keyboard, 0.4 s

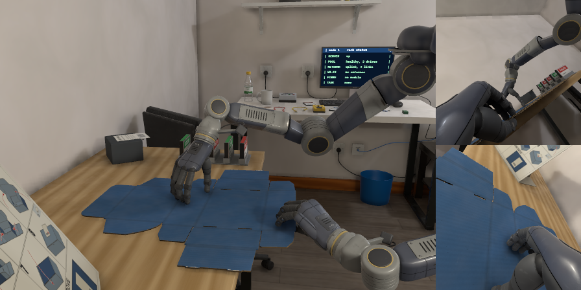R -62 422 1012, -1 100 0, -58 0 -82, 75, tips 15 1 125, 21 93 125, 4 90 125, -12 92 122, -28 93 107. L 161 428 852, -53 48 70, 31 88 -37, 1, tips 16 -39 123, 21 -56 125, 4 -56 125, -13 -55 121, -28 -53 110. Base. Camera 1238, 0 27 96, 100 1 0

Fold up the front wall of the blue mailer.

R> thumb 0 0 -1 middle -1 2 0 L> a20 r77 w4 k2 l12 x1 thumb 0 -1 -1 index 0 1 0 little 0 1 0
